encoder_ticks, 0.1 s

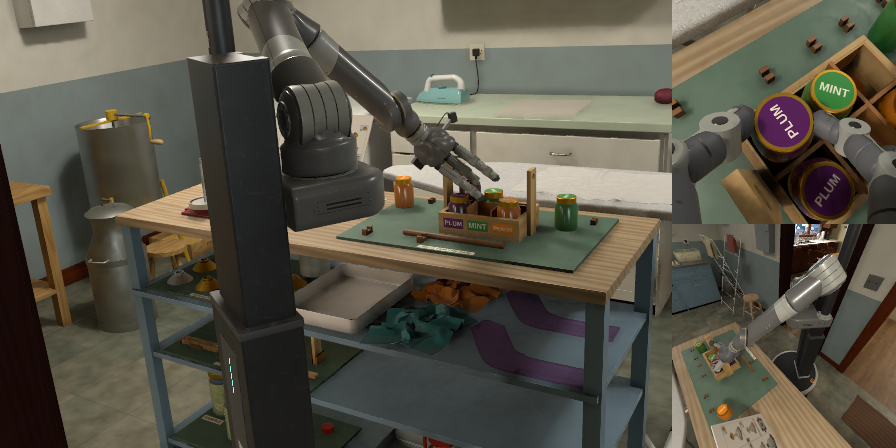R joints -89 58 -53 118 143 2 13, 583 302 132, 70 -9 -71, -11 -99 2, 40, tips 0 -33 176, 30 95 177, 0 30 178, -30 94 176. Torso joints 881. Base. Camera -437 -1302 645, 35 88 -31, 92 -40 -8
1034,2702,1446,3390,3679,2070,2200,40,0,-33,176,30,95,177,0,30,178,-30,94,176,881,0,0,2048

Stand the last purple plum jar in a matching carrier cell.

1032,2738,1446,3385,3683,2094,2210,25,0,-18,172,30,95,177,0,8,171,-30,94,176,881,0,0,2048
